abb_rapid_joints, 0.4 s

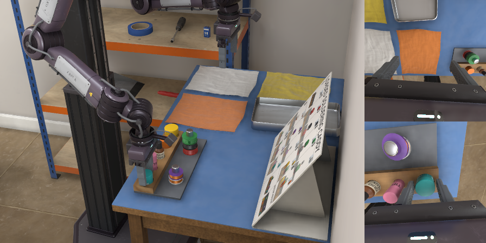R joints -31 6 18 99 -36 -66 16, 247 -321 829, 0 0 -100, 8 -100 0, 47. L joints -12 0 -17 118 -13 -107 29, 360 107 1024, 0 0 -100, 0 -100 0, 110. Torso joints 946. Base. Camera 809 -1360 1755, -33 78 -54, 93 37 -4
T_ROB_R: MoveAbsJ [-31.0,5.9,17.6,98.7,-36.2,-65.9,16.5], vmax, fine, tool0;
T_ROB_R: g_MoveTo 47.1;
T_ROB_L: MoveAbsJ [-11.9,-0.5,-16.8,117.9,-13.2,-107.1,29.0], vmax, fine, tool0;
T_ROB_L: g_MoveTo 110.0;
Set_torso [945.5];
Set_base [0.0,0.0,0.0];

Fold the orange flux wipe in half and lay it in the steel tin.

T_ROB_R: MoveAbsJ [-30.6,-1.2,24.6,107.2,-45.5,-74.1,17.4], vmax, fine, tool0;
Set_base [-0.1,-0.1,0.0];
